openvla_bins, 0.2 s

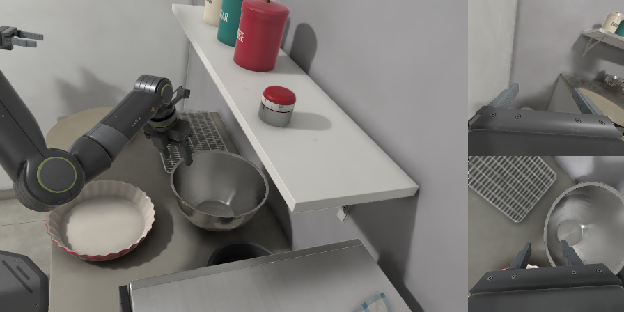R -146 4 949, 13 69 72, 89 23 -38, 60. L -708 -414 1322, 95 6 31, 24 47 -85, 110. Camera 1565, 17 -78 -60

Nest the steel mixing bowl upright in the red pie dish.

131 145 147 128 128 128 63 128 128 128 128 128 128 255
